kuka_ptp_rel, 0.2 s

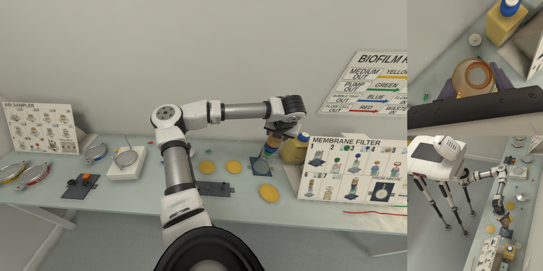R joints -28 101 81 113 103 77 -59, 724 -278 244, 44 -25 -86, -50 -87 0, 58. Torso joints 631. Base. Camera 253 7 649, 74 6 -67, 8 -100 0

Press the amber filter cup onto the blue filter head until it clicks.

PTP_REL {A1 -0.16, A2 -0.54, A3 0.71, A4 0.44, A5 0.83, A6 -0.41, A7 -0.32}
GRIP(48.2)
